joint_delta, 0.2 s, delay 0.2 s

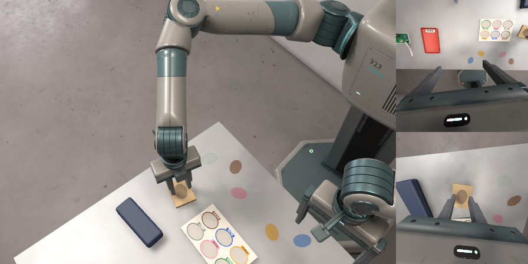R joints 110 40 -124 90 -74 70 -24, 663 -295 38, 0 0 -100, -92 39 0, 40. L joints 117 26 -95 90 -66 97 -116, 602 113 278, 0 0 -100, 0 -100 0, 128. Torso joints 639. Camera 953 122 1100, -37 -40 -84, -69 72 -5

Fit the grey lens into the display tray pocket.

R559502526489543572484530
